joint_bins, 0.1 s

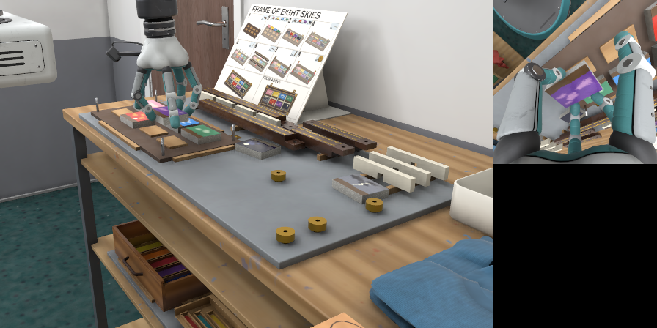R joints -14 23 136 -5 18 19, 419 86 98, 5 -1 -100, 100 -1 5, 58, tips 0 -37 147, 90 -29 145, 22 31 146, -21 30 147, -95 -31 143. Torso joints 776. Base. Camera -13 -855 369, 51 78 -36, 83 -55 0

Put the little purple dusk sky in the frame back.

115 136 120 126 129 142 70 128 128 128 128 128 128 128 128 128 128 128 128 128 128 128 128 128 128 128
